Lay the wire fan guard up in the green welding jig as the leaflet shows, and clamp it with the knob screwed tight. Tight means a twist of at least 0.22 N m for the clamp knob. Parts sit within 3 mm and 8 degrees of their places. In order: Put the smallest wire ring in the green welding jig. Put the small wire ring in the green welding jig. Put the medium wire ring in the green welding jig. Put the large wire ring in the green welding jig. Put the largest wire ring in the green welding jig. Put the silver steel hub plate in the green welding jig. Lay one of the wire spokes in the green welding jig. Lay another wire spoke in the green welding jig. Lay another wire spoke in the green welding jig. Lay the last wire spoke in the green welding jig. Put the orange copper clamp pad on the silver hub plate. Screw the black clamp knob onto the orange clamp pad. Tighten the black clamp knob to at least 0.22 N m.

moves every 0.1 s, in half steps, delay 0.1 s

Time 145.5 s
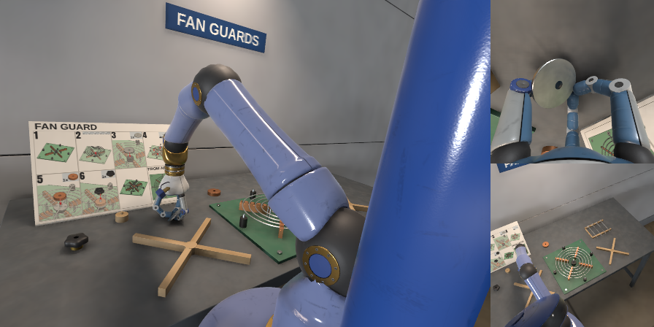C514 R451595437500600500422500563008t500484632i509505628m492506629e487495375

Rt500496500i507504503m494503502
Ri504502502m496502502
Rt500496500i504503502m495503502
hold
Rt500496500i504503501m495503501
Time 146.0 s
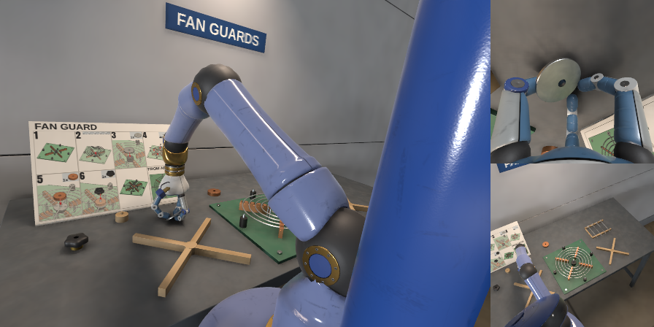C514 R451595438500600500422500563023t500479632i517509632m484509632e487495375

Rt500498501i504503501
hold
Ri503502500m498501500
Rt500497500i505503500m496502500
R500500500i505503500
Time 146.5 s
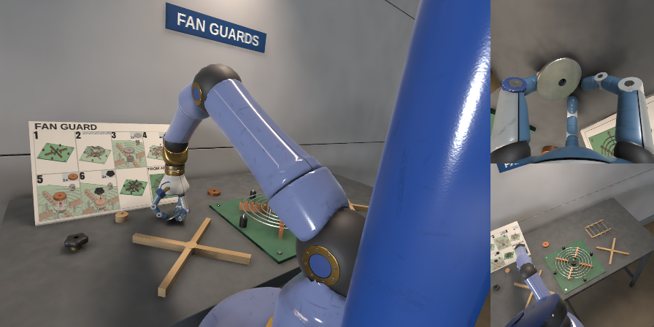C514 R451595438500600500422500563031t500476633i521512632m480512632e487495375

R500498500t500497500i502501501
Rt500498500
Rt500496499i502501500m497502500
Rt500496500
Rt500497500
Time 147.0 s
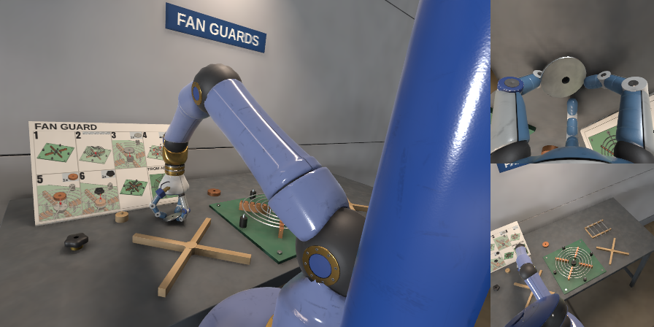C514 R451595438500600500422500563041t500471632i524514633m476514632e487495375

Rt500496501
Rt500502500i495497498m505497498
Rt500507498i490494496m510494496
Rt500511496i486492493m514492493
Rt500507497i491494495m509495496
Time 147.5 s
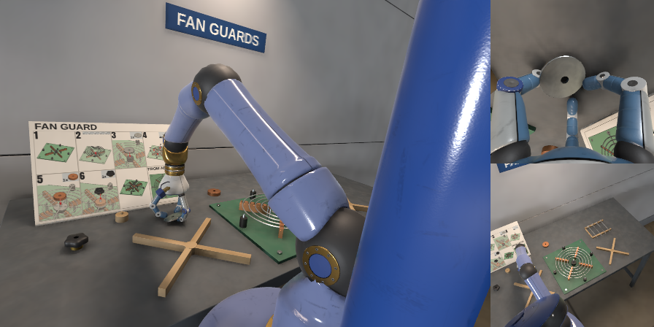C514 R451595438500600500422500563033t500472632i520512631m481511630e487495375

Rt500501500i498499499m501499500
Rt500495502i506503503m494503503
Rt500494502i508505504m492504503
Rt500494502i507504503m493504502
Rt500495502i505503501m495503501
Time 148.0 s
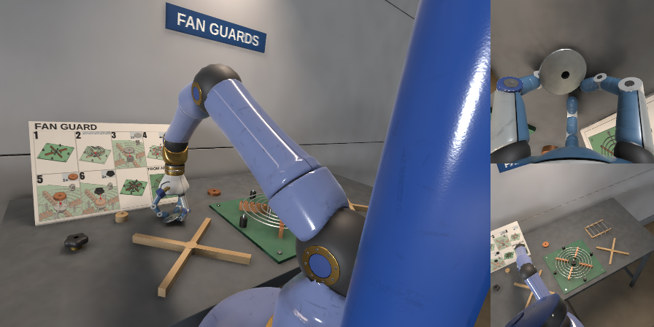C514 R451595438500600500422500563033t500472632i520512630m481511629e487495375

Rt500496501i504502501m496503501
R500498500t500496503i506504504m494504504
R500496500t500495503i506503504m494504504
R500494500t500496503i506503504m494503505
R502494500t500491505i505502504m495503505
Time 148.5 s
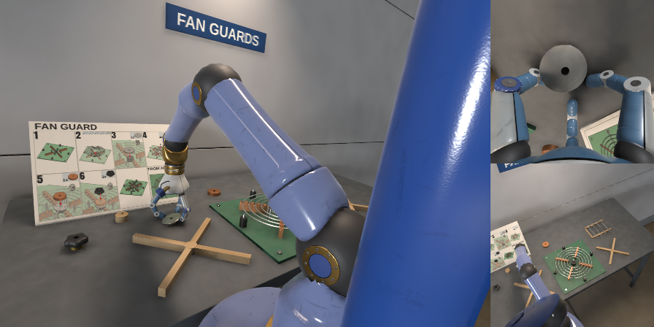C514 R451594438500600500422500563049t500465635i527516634m473516634e487495375

R502494500t500495503
R502494500t500494503i504502505m495503505
R502494498t500500499i502501503m498501503
R503494495t500500502i504503506m496502506
R505494495t500502502i502501502m498501503
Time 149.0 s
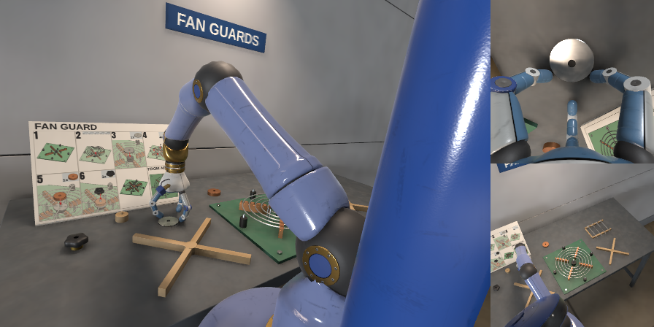C514 R451592437500600500422500563062t500459639i533519640m467519640e487494374

R507494495t500497507i505503506m495503506
R509496494t500498504i502501502m496501503
R511496492t500494504i505503503m492504504
R512498490t500498502i502501501m495502503
R512498490t500494501i506503501m491504502
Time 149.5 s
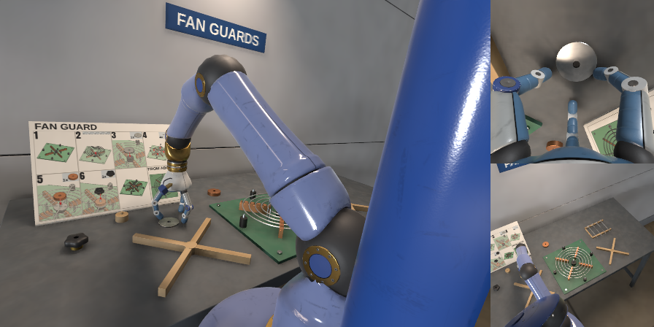C514 R453591436500600500422500563074t500455646i539523646m462523646e488491373

R514498489t500498501i503501501m494501501
R514500489t500495500i506502501m493502500
R511500492
R507500495m500500499
R505500495m503499499
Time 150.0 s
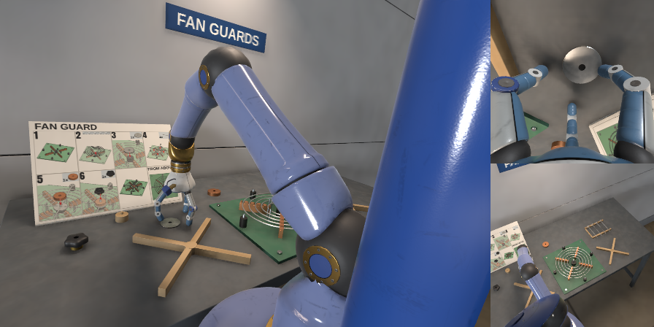C514 R456590433499600500422500563088t500450646i545527647m453526648e490488371

hold
hold
Ri500498500
hold
Ri499497499
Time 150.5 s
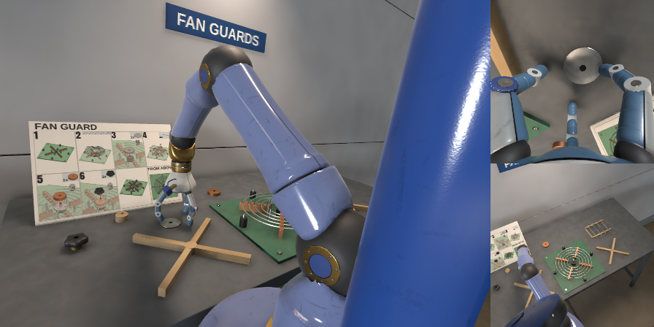C514 R457590433500600500422500563087t500449646i546527647m456525647e491487371

hold
hold
Ri498499500
hold
R500496500
R500486498
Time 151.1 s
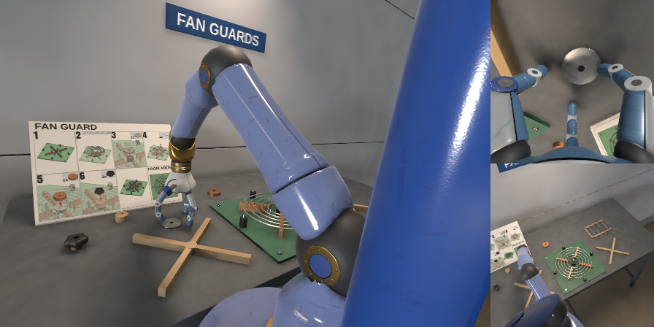C514 R457591433500600500422500563086t500449646i545525646m456525647e490487371

R495478493t500505500i495498500m504498500
R487482484i495498500
R482490477t500505500i495498500m504498500
R479494475502500498500t500505498i496498498m504498499
R482496481i497498498m504497498
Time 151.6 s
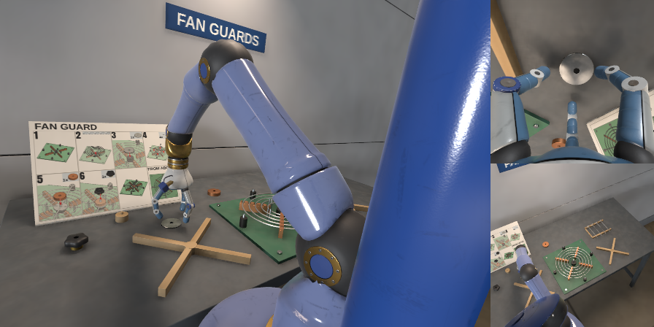C514 R455587430500600500422500563077t500454646i540523646m459524647e490485368

R490498490t500506500i492496499m508495499
Rt500501499i499500499m502499498
hold
hold
Rt500499500
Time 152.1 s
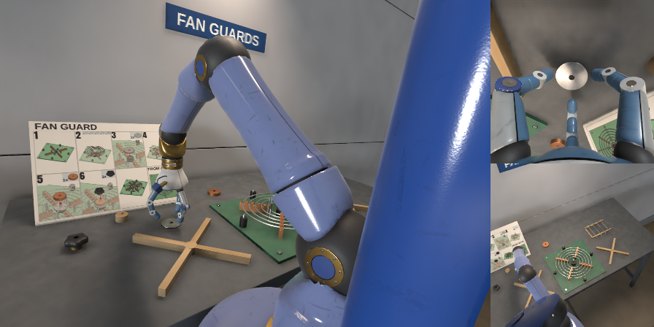C514 R452587427501600501422500563065t500459644i535520644m465520644e489485366

hold
hold
R502506500498500502500t500504496i496498495m504498495
R504514499t500505498i496497499m505497499
R504520499t500514497i484490495m517490495
R502522498t500502497i499499497m501499497
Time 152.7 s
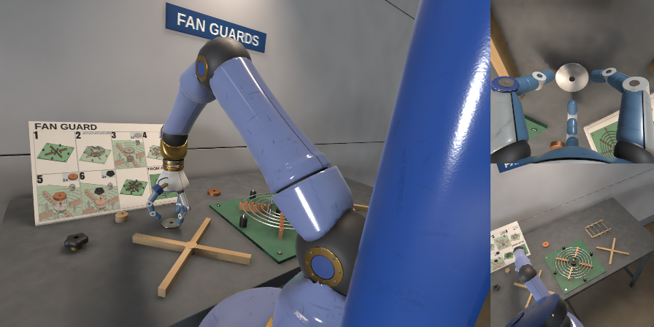C514 R453588427500600500422500563059t500462642i533519642m468519642e489485367

R500516498t500504498i493496497m506496497
R500506500t500510494i487493493m512493493
Rt500498499i503502500m497502500
Rt500501500i498499498m502499498
Rt500493500i509505498m491505498
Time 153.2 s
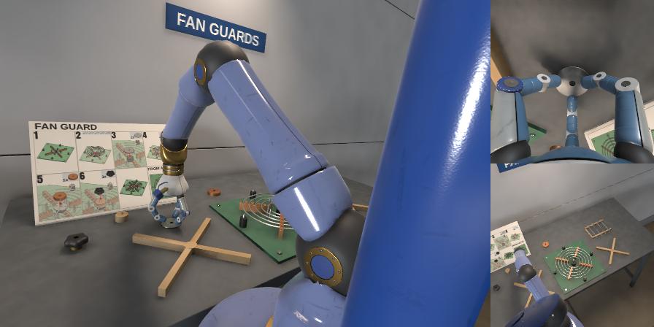C514 R453591427500600500422500563038t500470638i522513637m477513637e489486368

Rt500494500i508505501m492505501
Rt500495499
Ri505503503m495503503
hold
R500502500
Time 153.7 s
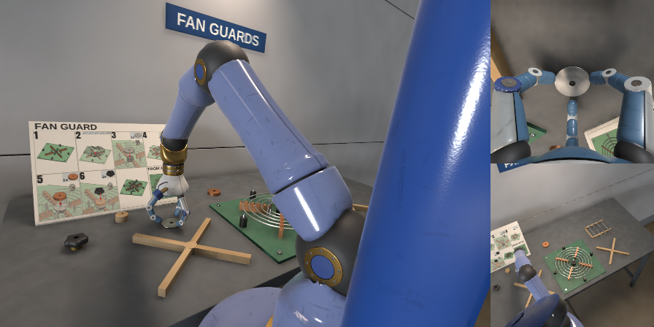C514 R453591427500600500422500563057t500464638i531518638m468518638e489486368

R500506500
R500510500
R500510500t500499501
R500508500
R500508500
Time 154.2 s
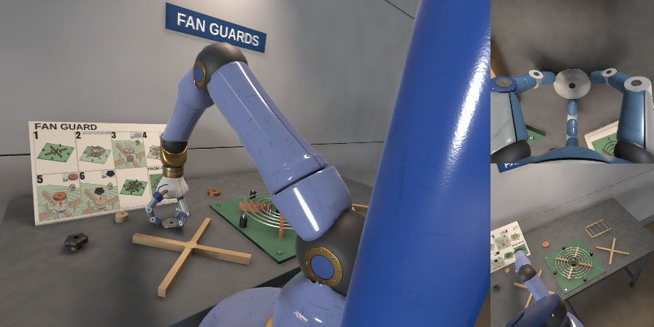C514 R453593427500600500422500563058t500463638i532519639m468519638e488487368

R502510500
R500500500
hold
hold
hold
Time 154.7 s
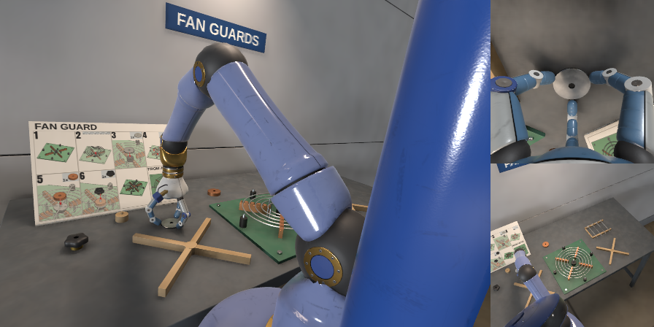C514 R452593427500600500422500563058t500463638i532519638m468519638e488487368

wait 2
R502502500
R502504500
R502506500
R500508500
Rm500499501
Rt500502498i498498497m503498497
R500510500t500506495i496497495m505497495
Rt500505495i496497495
R500506500i500500501m500500499
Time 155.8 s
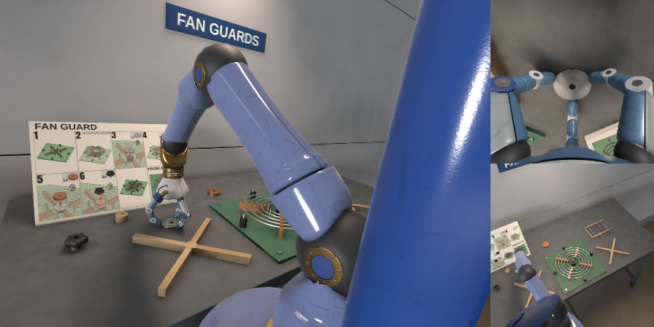C514 R453594427500600500422500563053t500465636i530517636m471517636e488487369

Rt500503501i494497499m505497499
Rt500501503
Rt500502502i494497497m506496498
Rm505497498
hold
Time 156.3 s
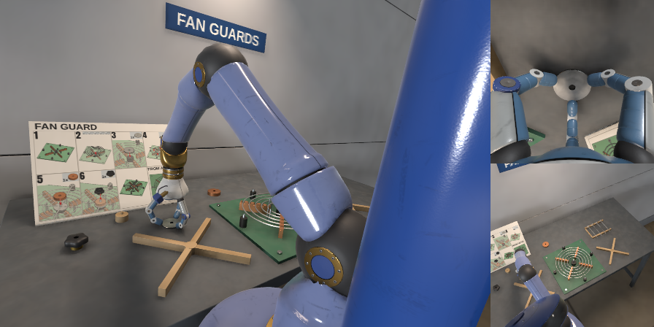C514 R453594427500600500422500563050t500467635i529516634m472517634e488487369

Ri495497498
R500504500
R500502500
R500500500
hold
R502498500
R502496500
R500496500t500503499
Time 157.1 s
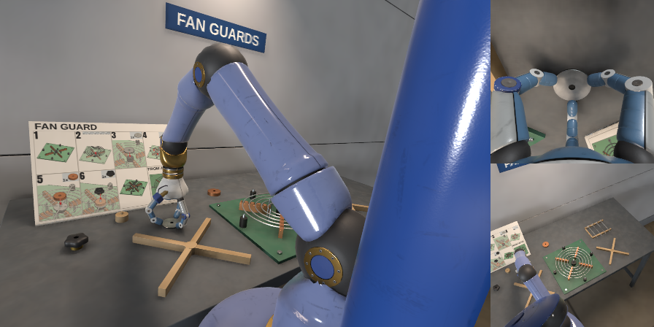C514 R453594427500600500422500563050t500467636i528516634m472516634e488487368

R500496500t500504499i495497498m506497498
R500494500t500505498i494496498
Ri493496497m508497497
R500496500t500506497m508496497
Rt500507497i492495496m509496496
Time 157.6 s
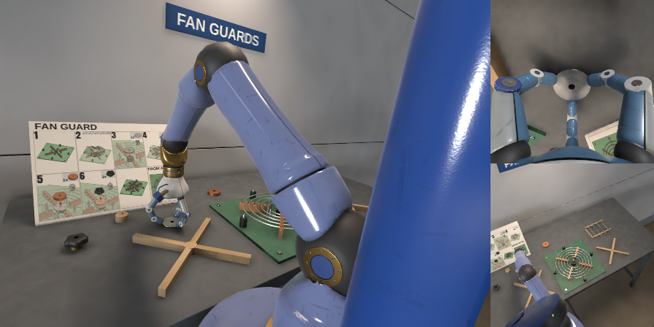C514 R453593427500600500422500563049t500466636i528516634m472516634e489487368

Rt500508497i491494496m510495496
Rt500508496m511495495
R500498500t500509496i490493495m512494495
R500492500t500510495i489492494m513494494
R502484500
R502480500t500511495i487491494m514493494
R502482500t500512494i487491493m515493493
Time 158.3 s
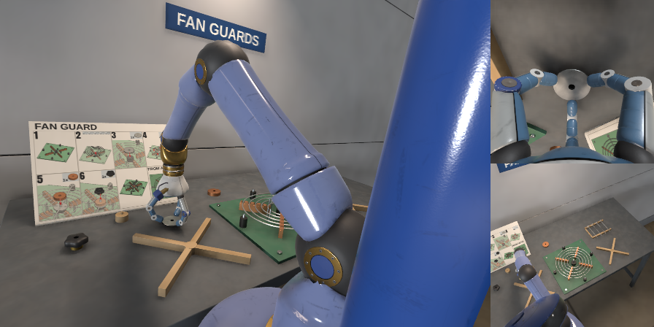C514 R453591427500600500422500563049t500467636i528517634m472516634e489486368

R500490500
Rt500513494i485490493m517492492
Rt500514493i485489492m517492491
R500498500i484489491m518491491
R500496500t500515492i483488490m519491490
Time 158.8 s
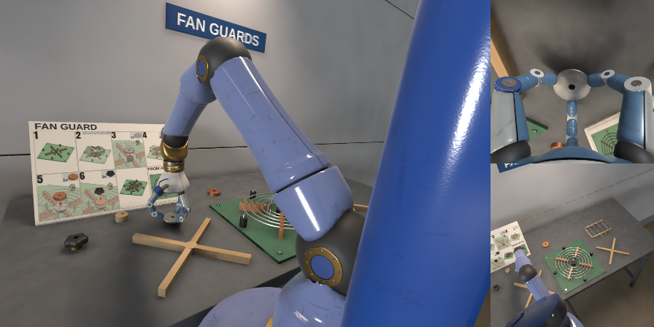C514 R453589427500600500422500563049t500467636i528517635m472516634e490485367

R500480500
R502462500t500516491i482487489m520490489
R511438502
R525426506t500518491i481486488m522489488
R547434514
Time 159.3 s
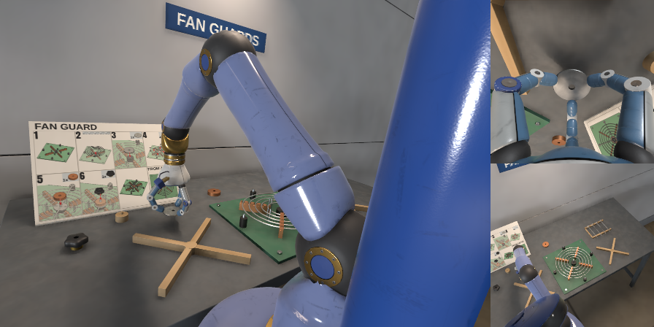C514 R454581427500600500422500563049t500467636i528517635m472516634e492482365

R567452521t500519490i479485487m523489487
R579474525500500498500t500520489m524488486
R584488528i478484486
R588498527t500521488i478484485m525488485
R588500527500500498500i477484485m526487485
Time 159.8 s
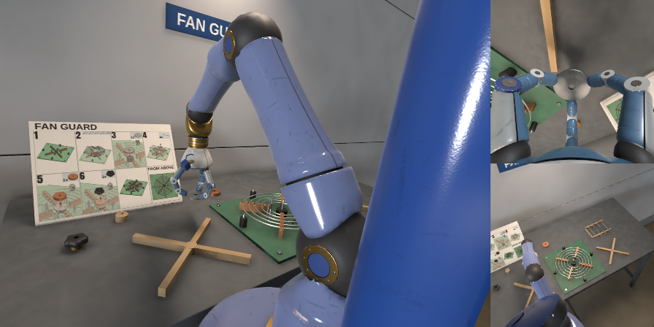C514 R471571432500600500422500563049t500467636i528517635m472516634e502475364

R588500525t500522487i476483484m527487484
R588500525
R588498527500500498500t500523486i475482483m528486482
R588498527
R588500527500500498500t500524485i474481481m529486480
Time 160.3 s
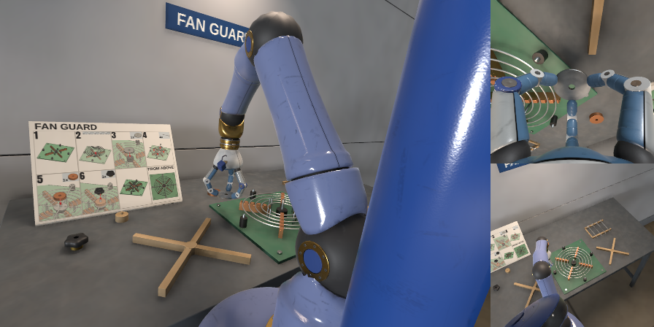C514 R494571439501600500422501563049t500467636i528517635m472516635e510473368

R588500527500500498500
R588500527
R588500527500500498500e520508519
R588500527
R586500527
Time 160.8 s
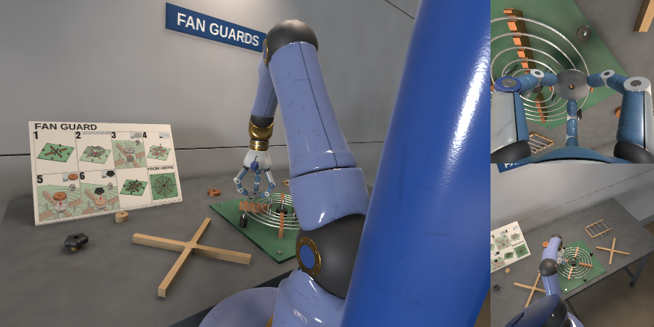C514 R515571446502600500422502562049t500467636i528517635m472516635e518475373

R586500527502500498500
R583504524
R564514517
R543520513
R521514506
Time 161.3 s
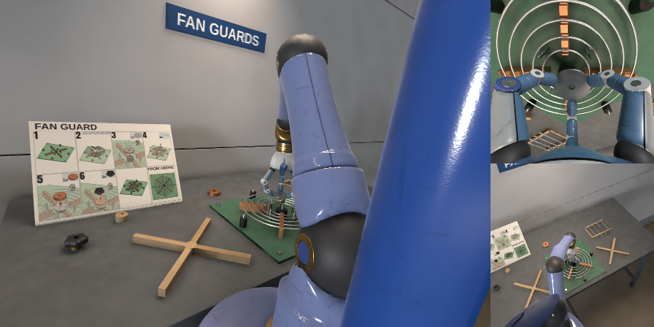C514 R538572453503600500422503562049t500467636i528517635m472516635e525478379

hold
hold
hold
R500500500
hold
hold
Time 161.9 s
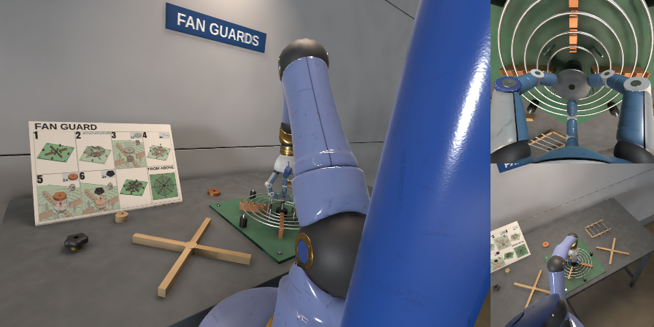C514 R541574454503600500422503562049t500467636i528517635m472516635e526479380

Rt500525484i475480482m530487481
hold
hold
R500500500
R498502500
R498506500
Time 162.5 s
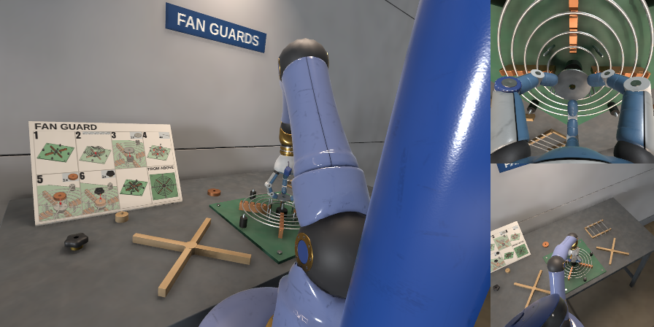C514 R541574454503600500422503562049t500468636i528517635m472517635e526479380

R500506500
R500506500
R500500500
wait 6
R502498498
hold
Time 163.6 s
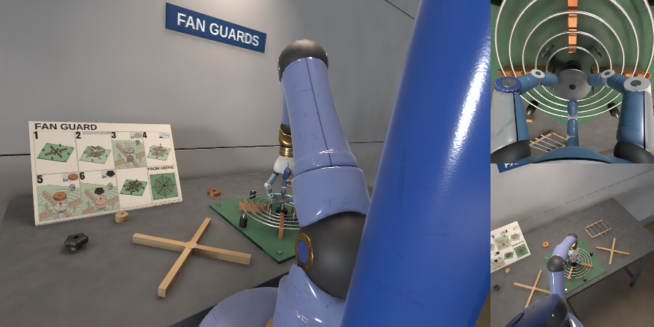C514 R541575454503600500422503562049t500468636i528517635m472517635e526479381

R502500498
R500502498t500524484i474479480m529485482
R500502500
R500504500
R500504500
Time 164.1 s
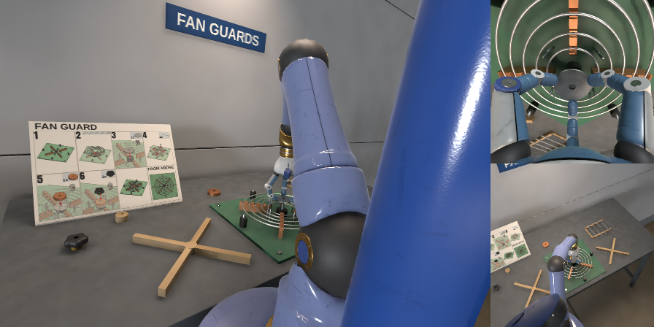C514 R541576453503600500422503562049t500468636i528517635m472517635e526479381

R500504500
R500506500
R500508500
R500508500
R500508500
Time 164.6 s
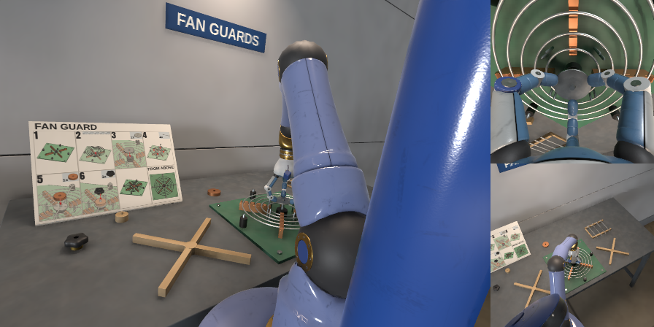C514 R541577453503600500422503562049t500468636i528517635m472517635e526480381

R500510498
R500512498
R500510500
R500510500
R500510500
